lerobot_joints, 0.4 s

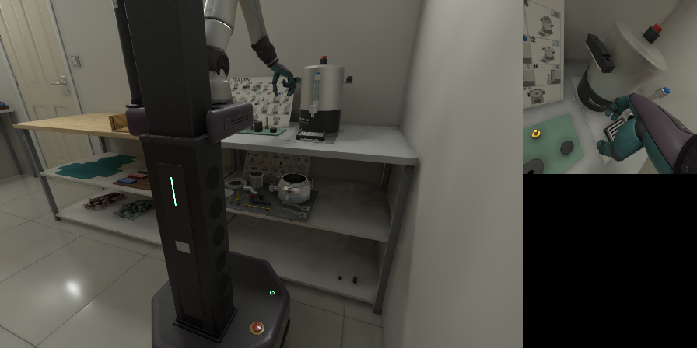R joints 12 24 16 106 -57 42 96, 551 -73 973, 1 2 -100, 60 -80 -1, 46, tips 15 16 124, 24 78 125, 6 77 125, -10 40 66, -21 39 60. Torso joints 664. Base. Camera -598 -419 1044, 86 35 -37, 37 -93 -2
{"j1.pos": 12.2, "j2.pos": 23.5, "j3.pos": 15.5, "j4.pos": 106.2, "j5.pos": -57.3, "j6.pos": 41.8, "j7.pos": 95.9, "grip.pos": 48, "thumb_x.pos": 15.2, "thumb_y.pos": 16.1, "thumb_z.pos": 124.1, "index_x.pos": 24.0, "index_y.pos": 77.6, "index_z.pos": 124.9, "middle_x.pos": 6.2, "middle_y.pos": 77.2, "middle_z.pos": 125.0, "ring_x.pos": -9.8, "ring_y.pos": 40.4, "ring_z.pos": 66.2, "little_x.pos": -21.4, "little_y.pos": 38.8, "little_z.pos": 59.9, "t1.pos": 664.0, "forward.pos": 0.0, "left.pos": 0.0, "turn_left.pos": 0.0}

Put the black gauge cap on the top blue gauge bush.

{"j1.pos": 1.2, "j2.pos": 36.4, "j3.pos": 8.6, "j4.pos": 109.3, "j5.pos": -74.9, "j6.pos": 35.8, "j7.pos": 119.5, "grip.pos": 48, "thumb_x.pos": 15.4, "thumb_y.pos": 15.9, "thumb_z.pos": 124.0, "index_x.pos": 23.9, "index_y.pos": 77.6, "index_z.pos": 124.9, "middle_x.pos": 6.2, "middle_y.pos": 77.3, "middle_z.pos": 125.0, "ring_x.pos": -9.8, "ring_y.pos": 40.5, "ring_z.pos": 66.1, "little_x.pos": -21.2, "little_y.pos": 38.8, "little_z.pos": 60.0, "t1.pos": 664.2, "forward.pos": 0.1, "left.pos": -0.2, "turn_left.pos": 0.0}
